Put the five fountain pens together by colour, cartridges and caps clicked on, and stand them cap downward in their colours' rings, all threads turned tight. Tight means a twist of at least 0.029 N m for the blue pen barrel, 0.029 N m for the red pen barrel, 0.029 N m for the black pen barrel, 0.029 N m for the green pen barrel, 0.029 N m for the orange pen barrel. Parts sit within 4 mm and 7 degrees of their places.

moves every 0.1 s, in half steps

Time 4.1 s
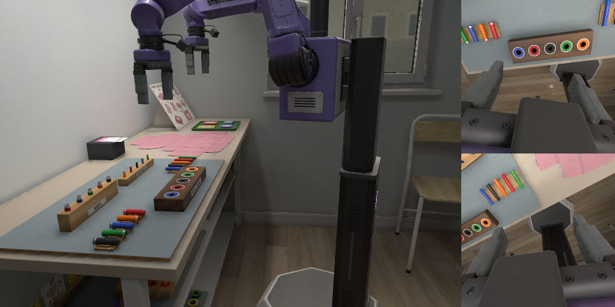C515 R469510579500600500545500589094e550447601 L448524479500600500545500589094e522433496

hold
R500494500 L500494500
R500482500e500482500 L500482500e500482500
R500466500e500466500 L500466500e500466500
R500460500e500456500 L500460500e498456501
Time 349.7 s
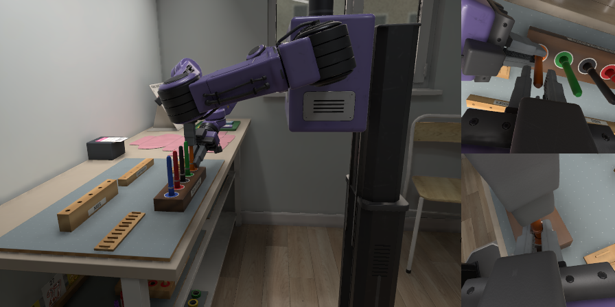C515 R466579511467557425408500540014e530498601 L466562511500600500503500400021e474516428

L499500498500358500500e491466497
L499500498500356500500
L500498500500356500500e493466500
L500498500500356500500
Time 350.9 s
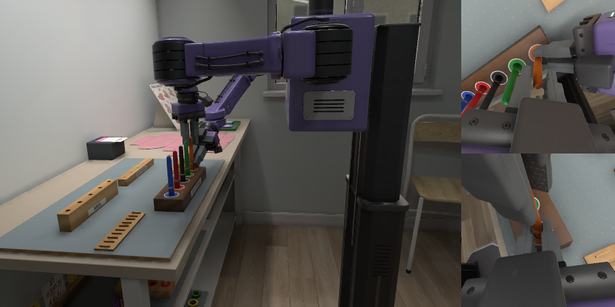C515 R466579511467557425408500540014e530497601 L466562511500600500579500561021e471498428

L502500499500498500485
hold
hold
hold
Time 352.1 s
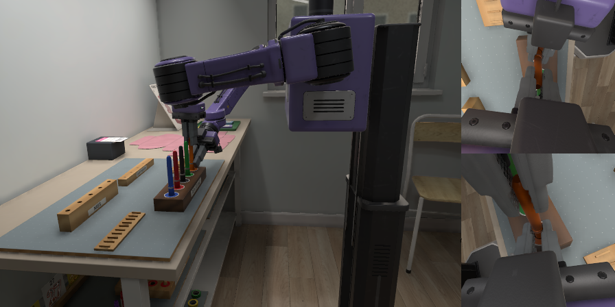C515 R466579511467557425408500540014e530497601 L466562511500600500586499450011e472508428

L500500500501644502500e508542502
L500500500503642501500
L498502501502642499500e511542502
L500502500502642499500e512542504
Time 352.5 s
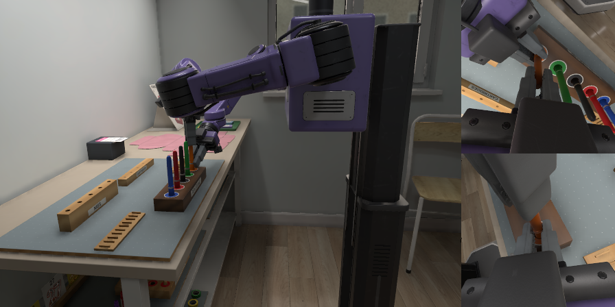C515 R466579511467557425409500540014e530497601 L466562511500600500522500402011e473514428

L500502500500644500500
L500502500501644502500e513538506
L500502500501644502500e513536506
L500502500502644499500e516540506
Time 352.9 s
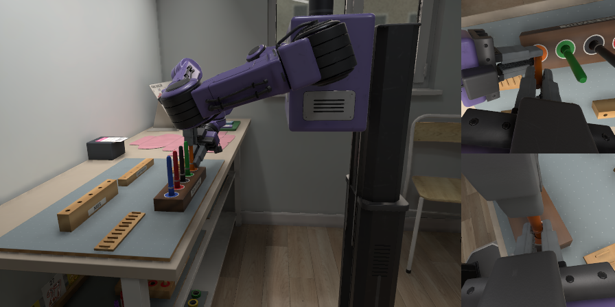C515 R466579511467557425409500540014e530497601 L466562511500600500443500418011e475520429

L498502501502642499500e517538508
L498502501502642499500e518538510
L498502501503642501500
L500502500503644501500e518536510
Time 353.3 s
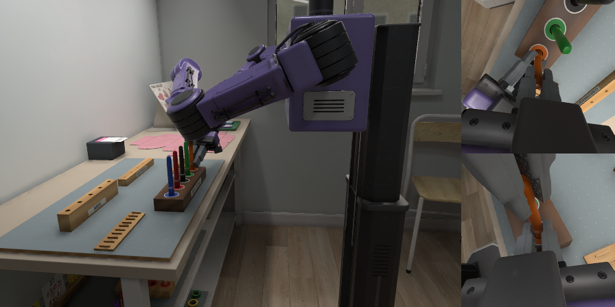C515 R466579511467557425409500541014e530498601 L466562511500600500401500485012e478526430

L501502502501644502500e522536512
L500502500500644500500e524536515
L500502500500624500500e522532515
L500502500500580500500
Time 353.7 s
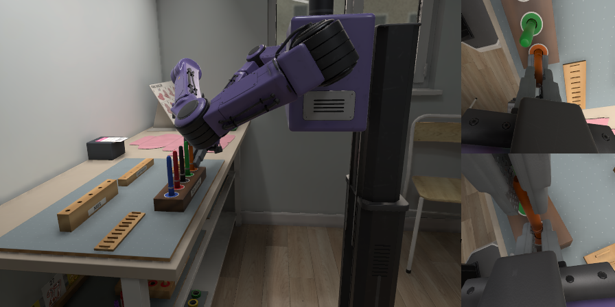C515 R466579511467557425409500541014e530497601 L466562511501600500419500559012e481531432

hold
hold
hold
L500502500500502500500
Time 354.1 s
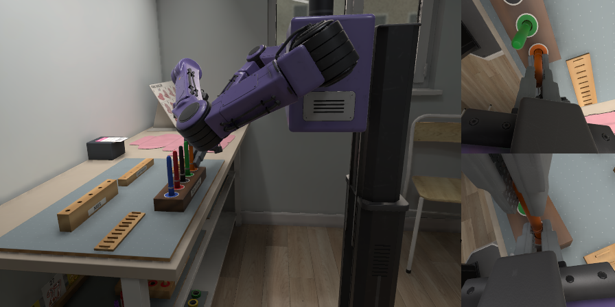C515 R466579511467557425409500541014e530498601 L466562511500600500425500566011e482533433

hold
hold
R500500500500498500512 L500502500500500500513
hold
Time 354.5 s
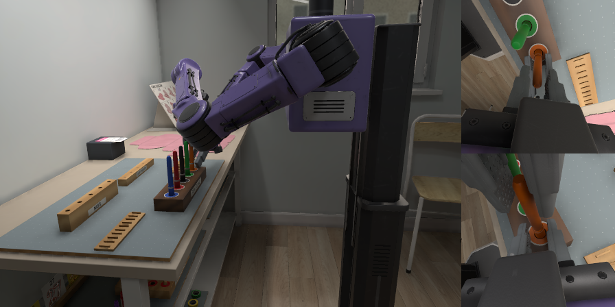C515 R466579511467557425408500540026e530498601 L466563511501600500425500567024e482533433

L500500500
hold
R500498500 L500496500
R504488509 L500482500
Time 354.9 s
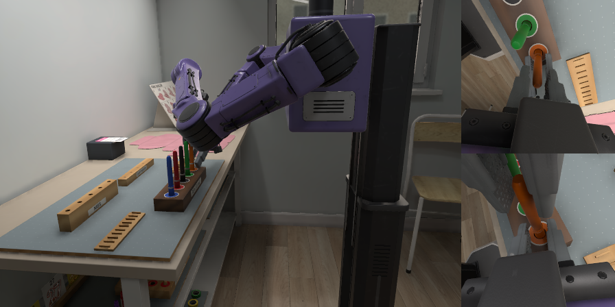C515 R466579511467557425408500540026e530498601 L466562511500600500425500566024e482533433

R509474521500500500540 L499462498500498500540
R513454527500500500540 L499436498500494500540e476454499
R513436527500500500540 L501418494500488500540e469436497
R511414524500500500516 L500404481500478500517e462420482
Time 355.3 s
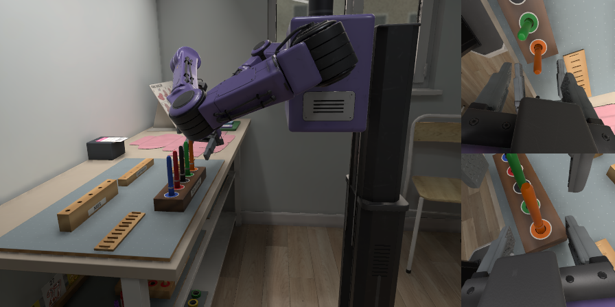C515 R468572516467557425408500540080e535493603 L466552511500600500423500563080e479526433

R509398525 L495398460500470500500e456408459
R515398538 L490408435500468500500e459416434
R523410552e605486517 L488426417500470500500e467430421
R526434554 L488454420499474498500
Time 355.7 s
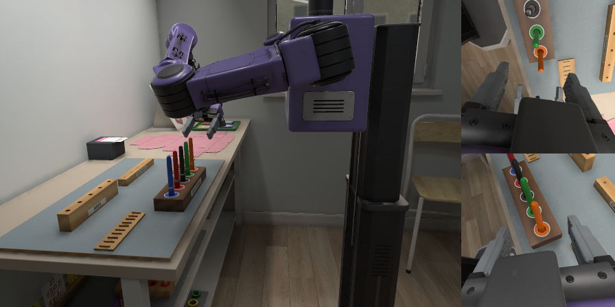C515 R470556522467557425409500540080e548485605 L464537501500600501413499549080e472513424

R523458545e579518510 L491478436499478498500
R514480529 L494494461499484498500
R507494514
hold
